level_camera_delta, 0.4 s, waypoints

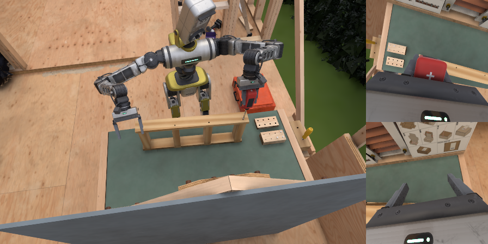R -288 975 535, 18 69 -70, -97 0 -24, 100. L 274 897 654, 6 90 -43, -99 0 -14, 42. Base. Camera 1317, -3 85 52, 100 4 0

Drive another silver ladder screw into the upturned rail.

R501501498500500500500 L501521496504502501479 B500500500
